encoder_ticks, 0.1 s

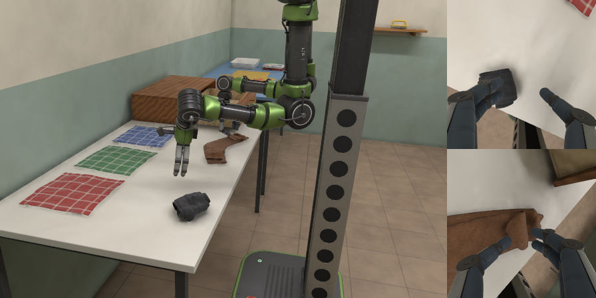R joints 9 -13 104 11 -86 114, 349 -304 57, -26 -39 -88, -49 -74 47, 31, tips 0 -25 145, 12 23 147, -12 24 147. L joints 33 -11 114 42 -101 85, 396 332 136, 13 5 -99, 36 -93 0, 59, tips 0 39 146, 12 -38 147, -12 -38 146. Torso joints 751. Base. Camera 30 1386 642, 19 -91 -37, -98 -22 3
2154,1902,3230,2173,1065,3346,31,0,-25,145,12,23,147,-12,24,147,2419,1923,3344,2521,901,3012,59,0,39,146,12,-38,147,-12,-38,146,751,0,0,2048

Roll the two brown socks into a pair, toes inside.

2226,1877,3259,2243,1069,3272,38,0,-28,145,12,27,146,-12,27,146,2418,1923,3344,2521,901,3012,60,0,39,146,12,-38,147,-12,-38,146,751,0,0,2048
